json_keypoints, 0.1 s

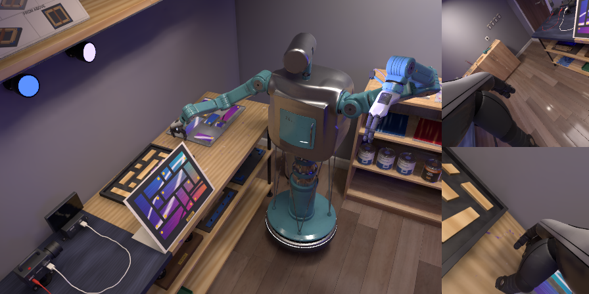R 389 -608 71, -5 -1 -100, 16 -99 0, 40, tips 15 9 124, 15 84 125, 6 44 74. L 386 416 511, 0 0 -100, -100 0 0, 96, tips 15 12 123, 21 -106 124, 4 -106 125. Base. Camera 1445 651 1271, -58 -52 -63, -61 79 -9
{"right": {"points": [395.0, -607.1, 190.6, 383.8, -578.3, 70.9, 393.6, -637.1, 70.7], "thumb": [15.4, 9.3, 124.3], "index": [15.1, 84.2, 125.4], "middle": [6.1, 43.7, 73.8]}, "left": {"points": [385.4, 415.7, 630.6, 327.7, 415.7, 510.5, 443.7, 415.6, 510.7], "thumb": [15.2, 12.0, 123.1], "index": [21.2, -105.6, 124.2], "middle": [4.1, -106.2, 125.3]}, "base": [0.0, 0.0, 0.000]}

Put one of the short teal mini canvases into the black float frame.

{"right": {"points": [329.1, -625.1, 190.6, 318.1, -595.1, 71.2, 327.5, -653.9, 70.3], "thumb": [15.3, 9.4, 124.3], "index": [15.1, 84.4, 125.4], "middle": [6.1, 43.8, 74.0]}, "left": {"points": [385.6, 415.6, 630.5, 327.8, 415.8, 510.4, 443.8, 415.7, 510.6]}, "base": [-0.2, -0.1, 0.000]}
